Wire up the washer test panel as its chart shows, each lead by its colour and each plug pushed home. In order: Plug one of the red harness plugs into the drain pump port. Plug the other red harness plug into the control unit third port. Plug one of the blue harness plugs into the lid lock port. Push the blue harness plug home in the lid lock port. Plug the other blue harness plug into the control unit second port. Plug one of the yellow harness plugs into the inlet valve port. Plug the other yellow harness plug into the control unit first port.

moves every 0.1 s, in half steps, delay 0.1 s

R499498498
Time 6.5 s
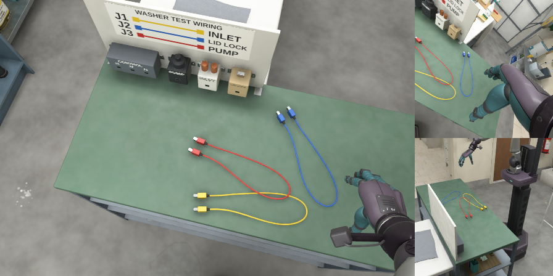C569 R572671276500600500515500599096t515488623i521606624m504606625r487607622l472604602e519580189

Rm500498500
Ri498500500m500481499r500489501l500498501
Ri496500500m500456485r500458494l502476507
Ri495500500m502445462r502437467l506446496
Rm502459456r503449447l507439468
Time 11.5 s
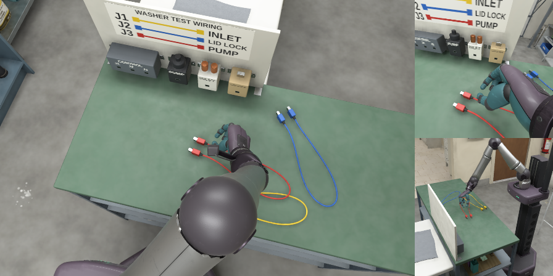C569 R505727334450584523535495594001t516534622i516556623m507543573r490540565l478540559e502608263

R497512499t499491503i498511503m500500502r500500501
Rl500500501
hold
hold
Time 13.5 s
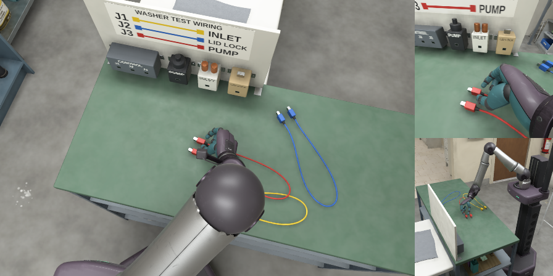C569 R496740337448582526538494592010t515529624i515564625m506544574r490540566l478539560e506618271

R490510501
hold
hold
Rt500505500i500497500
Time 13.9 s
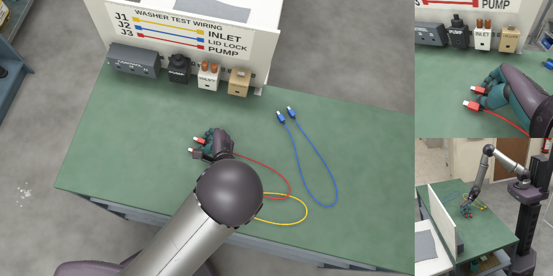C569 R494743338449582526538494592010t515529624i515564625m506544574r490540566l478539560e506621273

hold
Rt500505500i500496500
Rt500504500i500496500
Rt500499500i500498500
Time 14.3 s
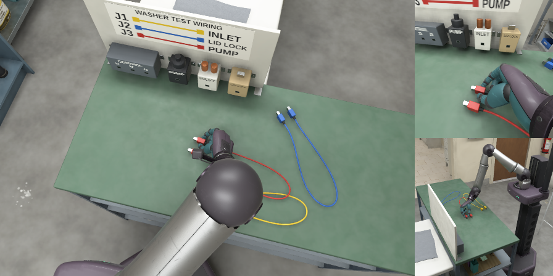C569 R494743338449582526538494592004t515533624i515562625m506543574r490540566l478539560e506621273

Rt500503499i500497499m500500499l501500499
Rt501508497i501493497m500500497r500500498l501500498
Rt501512497i501491497r500500497l501500497
Rt501511497m500500497
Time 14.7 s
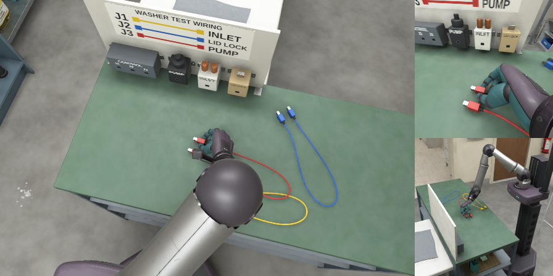C569 R494743338449582526538494592003t515534624i516560625m506544573r490540565l479539559e506621273

Ri501491497m500500497r500500497l501500497
Rm500500497r500500497
Rm500500497l500500498
Rm500500497r500500497l500500498
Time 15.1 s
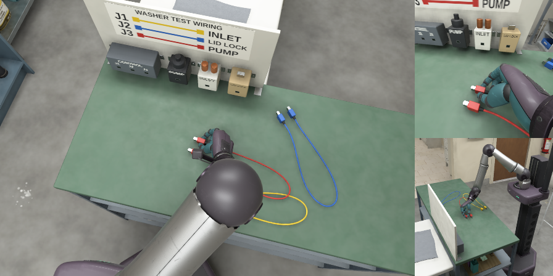C569 R494743338449582526538494592002t515535624i516560625m507544569r490540561l479540555e506621273

hold
Rm500500497r500501497l500501498
R499490498t502513496i502487496m500500497l500501498
R499476498t502514495m500500497
R499452498i503486495m500501498r500501499l500501499
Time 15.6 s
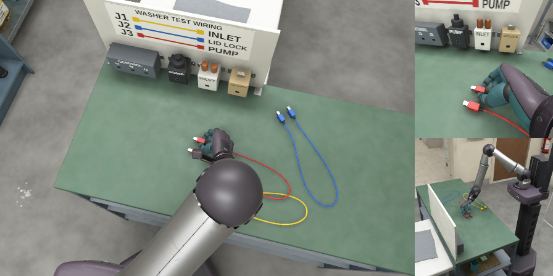C569 R494743338449582526538494592002t515535624i516560625m507544565r490541558l479541552e506620273

R498432501l500501499
R493418505496506501500
R486416509489516506500i501486495m500500499r499501499
R480428516480524509500
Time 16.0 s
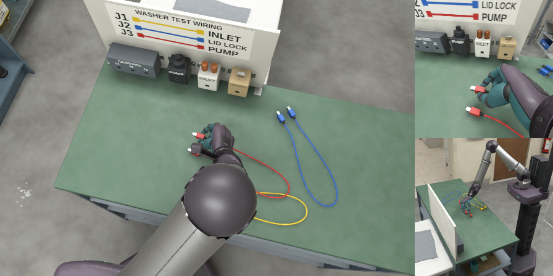C569 R494732338449582526540495592002t515535624i517560625m507545563r490542557l478542551e502613269

R477448519473530514500
R477470519470530517500
R480486516471532519500
R482494515471530519500
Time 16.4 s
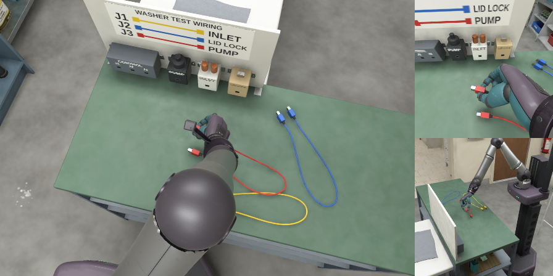C569 R490723342446581523554513583002t515535624i516560625m507545562r490542556l478542551e494603265

R484496514471530521500e480494509
R486498515474530522500e448492532
R485500516475532524500e416492549
R482502515473532525500e409496554
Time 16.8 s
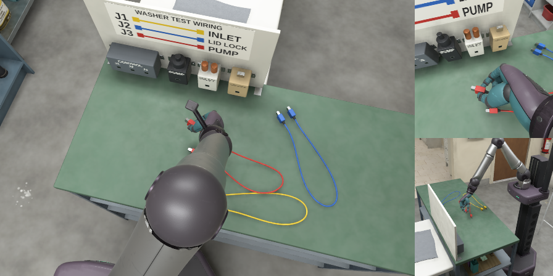C569 R488723344440577520565532569002t515535624i516560625m507545562r490542556l478542551e491602265

R482500515473532527500e416502549
R486500514474532528500
R486502514477532530500
R486502515479532529500
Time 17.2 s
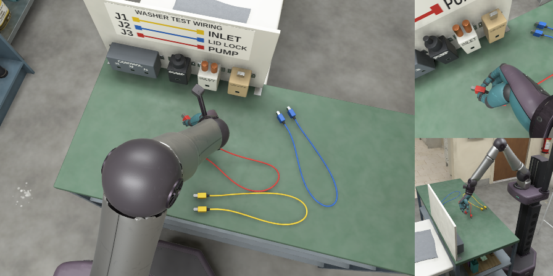C569 R484723347432570521569552551002t515535624i516560625m507545562r490542556l478542551e477602274

R485502516481532530500
R485502516482530532500
R485502518482530534500
R486502520484530533500
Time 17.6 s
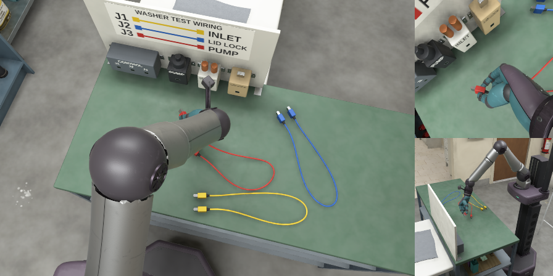C569 R481723350424560527565569532002t515535624i516560625m507545562r490542556l478542551e472605279

R486502520487532534500
R487504522489532534500
R487504522489532536500
R485504524492530537500
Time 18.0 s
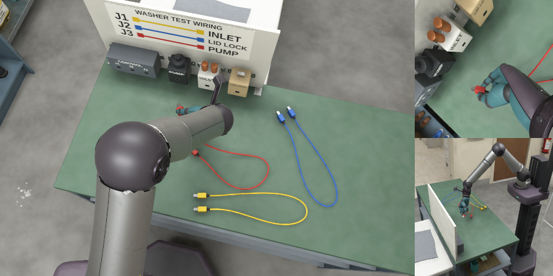C569 R479723355420547537555583515002t515535624i516560625m507545562r490542556l478542551e472608283

R486506526494530536500
R487510528496530536500
R487512530496530536500
R486516533498532537500
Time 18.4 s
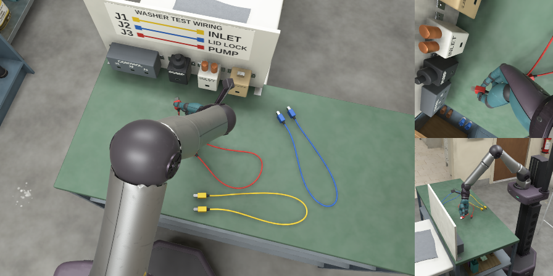C569 R476724360419531550538593503002t515535624i516560625m507545562r490542556l478542551e475612285

R486518537500532536500
R485522541502532535500
R485526546503530533500
R485530548502528529500e520552525
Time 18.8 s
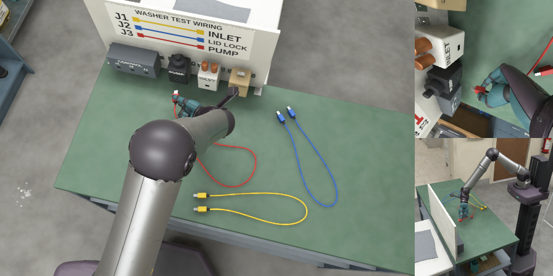C569 R474727368425515564518598498002t515535624i516560625m507545562r490542556l478542551e481618288

R488532549504524522500e514552527
R490530544504518516500
R493526534
R497520522
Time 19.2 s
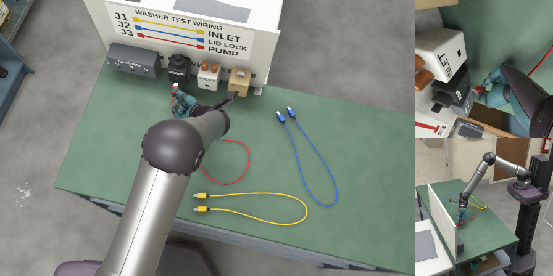C569 R472732376433504574505600498002t515535624i516560625m507545562r490542556l478542551e484627292

hold
R499502504
hold
R499498498500502500500
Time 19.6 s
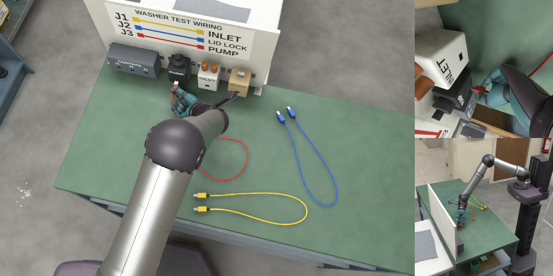C569 R472734379433503574504600499002t515535624i516560625m507545562r490542556l478542551e484630294

hold
hold
hold
hold
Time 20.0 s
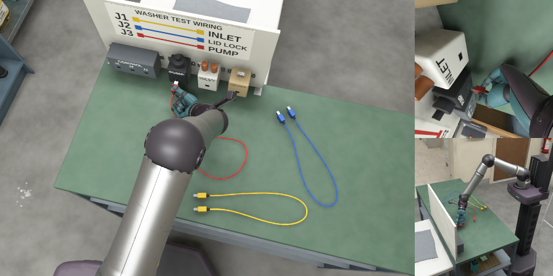C569 R472734379434503575504600499002t515535624i516560625m507545562r490542556l478542551e484630294

hold
hold
hold
hold
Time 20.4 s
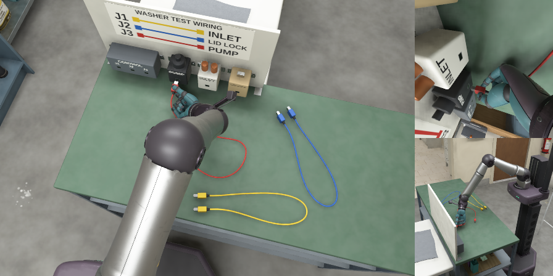C569 R472734379434503575504600499002t515535624i516560625m507545562r490542556l478542551e484630294

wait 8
R501500502498502501500
R501502508497504499500
R502502512
R502500512
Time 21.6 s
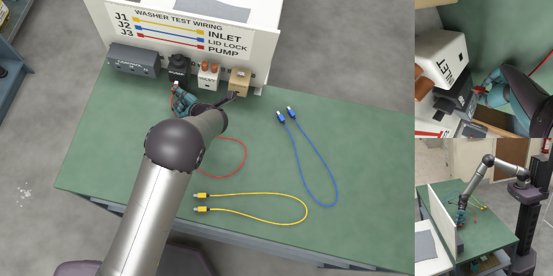C569 R472734379434504575504600498002t515535624i516560625m507545562r490542556l478542551e484630294

R504498511
R504496511
R503496508
hold
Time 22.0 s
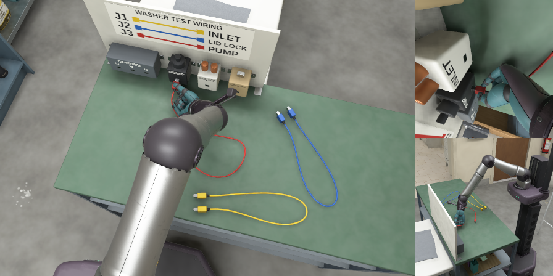C569 R473735382435505576504600497002t515535624i516560625m507545562r490542556l478542551e483631294

hold
R503492508494502502500t503518493i503482493m500500501r500501500
R503488514488502502500t505530486i506471486
R505484520482502502500t506536481i508465480
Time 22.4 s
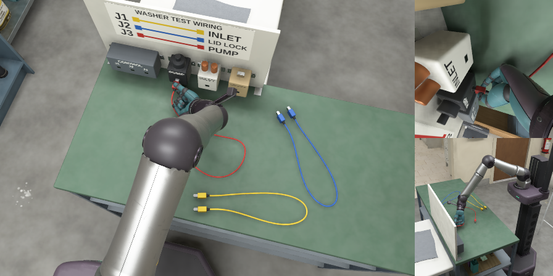C569 R473734382435505576504600496002t514536624i516560625m507545562r490542556l478542551e483631295

R506482521479502501500
R506482523479502501500
R507480525479502501500i508464480
R506480528480502505500m500500499
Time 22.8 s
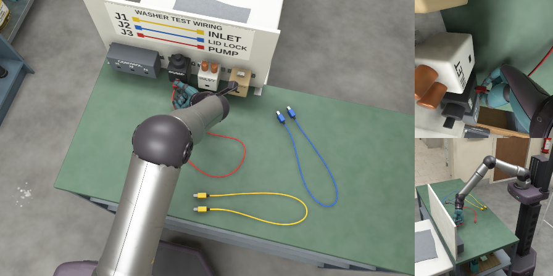C569 R474733384436514575503599484000t512539622i515561625m507545563r490543556l478542551e478631296

R506482528483502506500
R505488526489502506500
R505494520496502506500t509528484i509459478r500500499
hold
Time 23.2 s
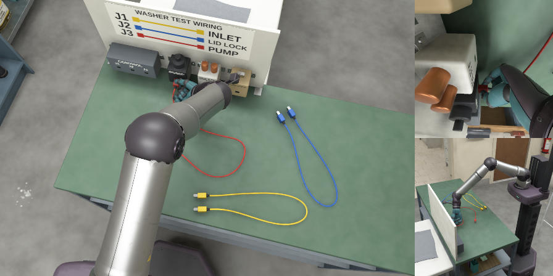C569 R474733386435520573499596473000t509544620i515565626m507545562r490543556l478542551e475633298

hold
hold
hold
R502498506t507517492i505473490
R500502500t502503499i501495499
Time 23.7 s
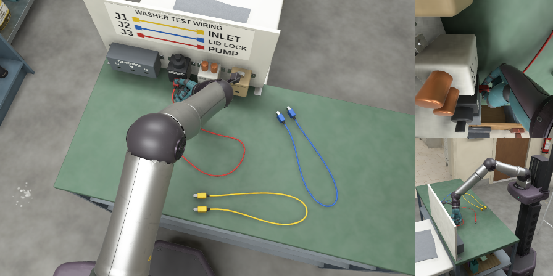C569 R474733386435520573498596471000t508544620i515565626m507545562r490543556l478542551e476634298

R499502498t500498500i499502500
Rt500497500i496504499
R505498490
R510494480
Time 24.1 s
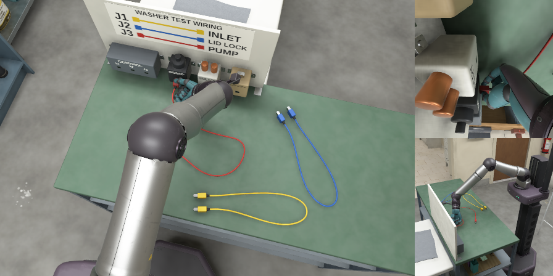C569 R474733387435519574498596473000t506540620i515567626m507545562r490543556l478542551e476634298

R521484463t501501500i500498501
R525472446501498497500
R522448431504494492500t502495501i500497500m500499502r500499502l500499501
R514424421505490485500i501496499
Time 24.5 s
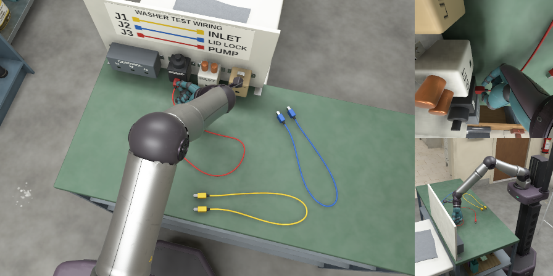C569 R477732382436519574498596473002t507540620i514569626m507545562r490543556l478542551e477630296

R506406415509486478500t504493502m500499505r500497503l500499501e470396441
R499400415511482473500t504494503i500499500m500500503r500499506l501499505
R496414425511478466500t505495503m499500507l500500504
R497434437510476462500t504496502r500500504l501499503
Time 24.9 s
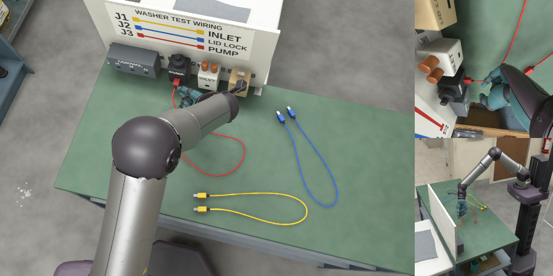C569 R478718368433523571510597478007t511533622i515565625m507543566r490540560l478540553e474613286

R498460454509476459500r500500502l500500502
R500476464510478456500m500500502r500500502
R500488470510478456500m500500502r500500502l500500502
R499492473510478456500m500500502r500500502
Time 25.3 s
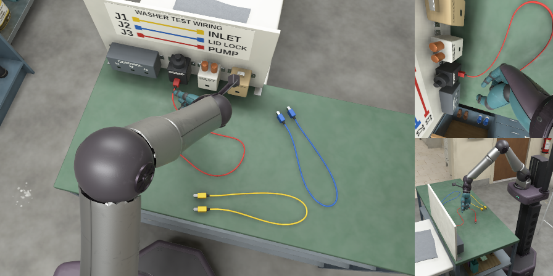C569 R478710359431536563535593486010t515529624i515566626m506543572r490540564l478540557e467602278

R499494475508478457500m500500502
R499496475508478457500l501500501
R499496473509476459500
R499498473509476459500m500501501
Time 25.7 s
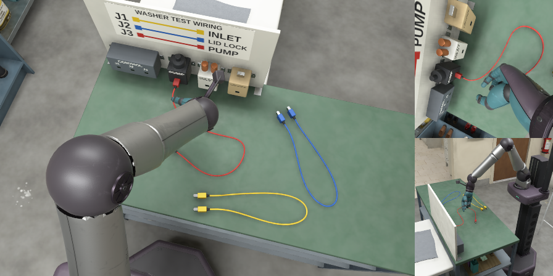C569 R478709355434550556558581496010t515529624i515565626m506543574r490540566l478539559e462597273

R498500471509474459500
R498504471509474461500
R497508469509472461500
R499508468509472461500
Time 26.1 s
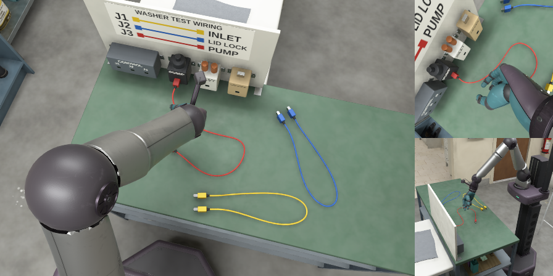C569 R477710350440563550576565510010t515529624i515565626m506544575r490540566l479540559e459594269

R499512467510470462500
R498516465510470462500
R500520464511468464500
R499520462511468466500
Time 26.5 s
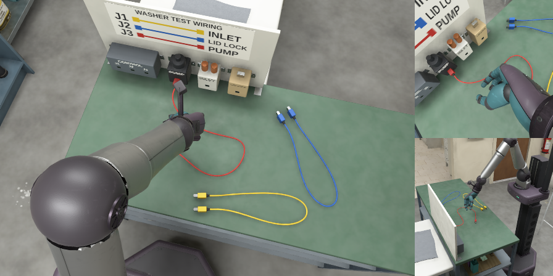C569 R477713345447573543585546527010t515529624i515565626m506544575r490540566l479540559e464592264

R501522461514466467500
R499524462514464469500
R497528463517464471500
R497534461518464474500
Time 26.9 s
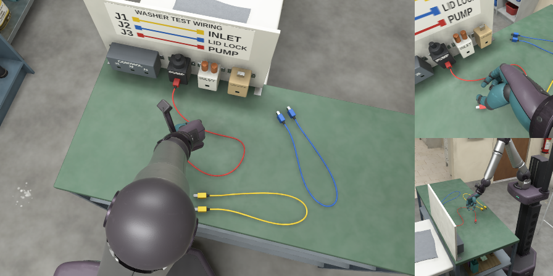C569 R478717338455580538585526546010t515529624i515565626m506544575r490540566l479540559e485595259

R495542457521462475500
R497546456522462479500
R498544458522466484500
R498540465521472488500
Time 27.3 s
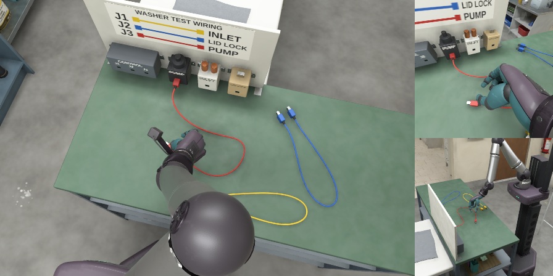C569 R477724332459583538575508565010t515529624i515565626m506544575r490540566l479540559e502604257

R498532471516478492500
R498524477513484493500
R499514485
hold
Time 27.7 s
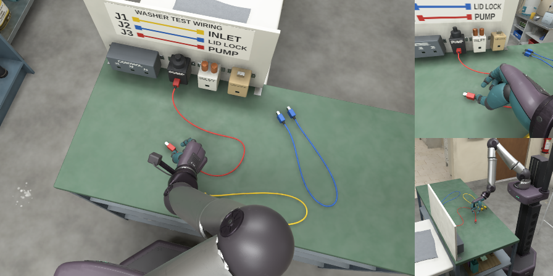C569 R477730327459582540565496576010t515529624i515565626m506544575r490540566l479540559e514614255

hold
hold
R493512505500498500500
R487524511
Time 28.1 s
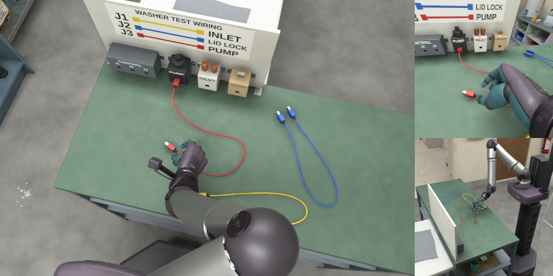C569 R477731326459582541564494577010t515529624i515565626m506544575r490540566l479540559e516616254

R477542519
R472550523
R473550520502498499500
R477542519
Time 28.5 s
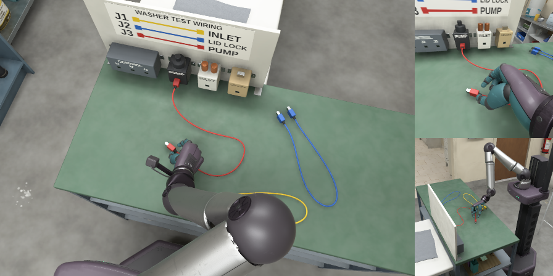C569 R474738330458582540563494577010t515529624i515565626m506544575r490540566l479540559e517622260

R483530512
R488520508
R494510502
hold
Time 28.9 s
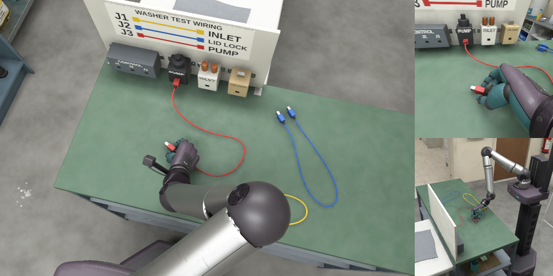C569 R471743332458581540562494578010t515529624i515565626m506544575r490540566l479540559e517629267

hold
Rt499505500i500494500
hold
Rt499505500i501494500
Rt499505500i501493500
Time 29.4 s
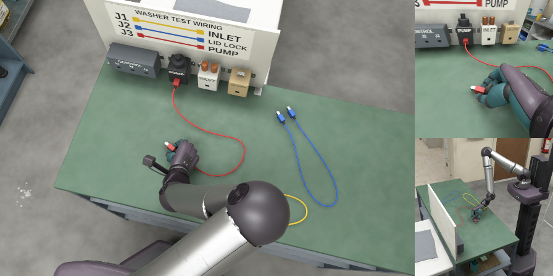C569 R471743332458581540563494578005t516533625i515561626m506544575r490540566l479540559e517630267

Rt500504499i501495499m500500499
Rt500508497i501491497m500500497r500500498l500500499
Rt500512496i502488495r500500497l500500497
Rt500509497i501492497m500500497
Rt500505498i501496498m500500497r500500497l501500498
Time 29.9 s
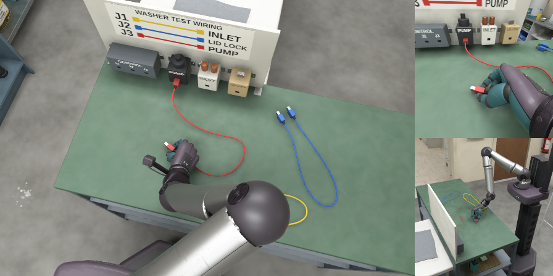C569 R471743332458581540563494578003t516533625i516558626m506544572r490540564l479540558e517630267

Rm500500497r500500497l500501498
Rm500500497
Rm500500497r500501498l500501498
hold
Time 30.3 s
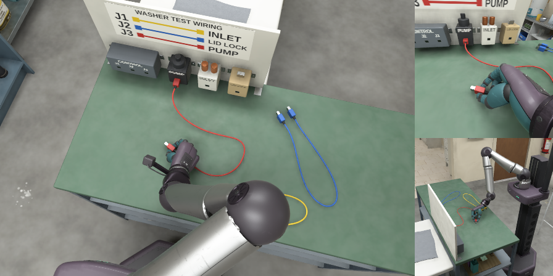C569 R471743332458581540563494578004t516533624i516559625m506544569r490540561l479540555e517630267

hold
R499484498t500509498i501492498m500500499r500501499
R499466498t500511497i501490497m500500498r500501498l500500499
R498442501m500500497r500501497l500501498
R496426506500502500500i502489497
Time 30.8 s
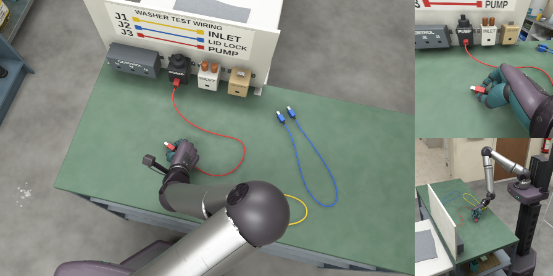C569 R471741332458581540563494578003t515534624i516559625m506544566r490542559l479541553e517628266

R490418519494508506500m500501498r499501498l500501498
R484420531485516512500
R478438540479522518500
R477458542474526522500
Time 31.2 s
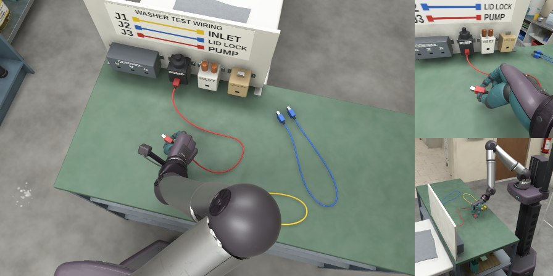C569 R470729335458581540566498575004t515534624i516559626m507545563r490543557l478542551e509614262

R478478540473526527500t502511497m500500499
R481488535474526528500t502513496i501487495
R481496530475526530500t503516495i502485494
R481498530475526530500t503513496i502487495
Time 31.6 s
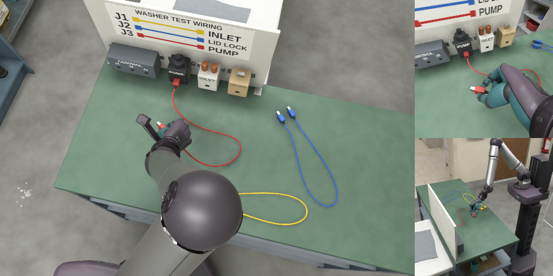C569 R466724341451580534575518564004t515534624i516559626m507545563r489543556l478542551e495604265

R481500530477526532500t502511497i502490497r500501499
R481500530477526532500
R483500529480526533500
R483498529482526534500
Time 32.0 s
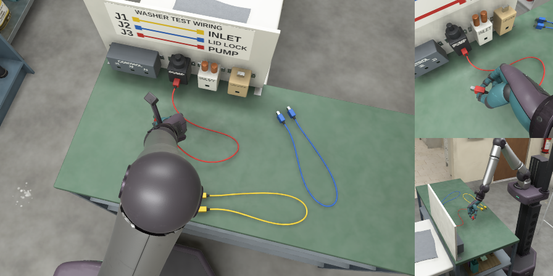C569 R462724347442575532578541548004t516534624i516559626m507545563r490543556l478542551e481600270

R483498529482526534500t501510497i501489496
R482500528482526534500
R482502528485526535500
R484504527485526535500
